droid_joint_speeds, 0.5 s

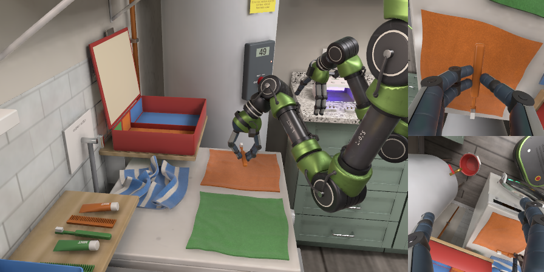R joints -7 7 141 -23 -100 -157, 483 -215 193, 21 1 -98, -87 47 -18, 126, tips 0 -75 146, 12 74 147, -12 74 147. L joints -22 11 116 -37 -102 -131, 516 119 84, 3 0 -100, 73 68 2, 9, tips 0 14 145, 12 -12 146, -12 -12 146. Torso joints 605. Base. Camera -85 963 628, 62 -67 -42, -73 -68 1

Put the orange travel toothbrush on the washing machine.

[0.00, 0.00, 0.00, 0.00, 0.00, 0.00, 0.00, 0.000, 0.000, 0.000, 0.000, 0.000, 0.000, 0.000, 0.000, 0.000, -0.11, -0.01, -0.10, 0.04, 0.08, 0.01, 1.00, 0.000, 0.000, 0.000, 0.000, 0.000, 0.000, 0.000, 0.000, 0.000, 0.000, 0.000, 0.000, 0.000]
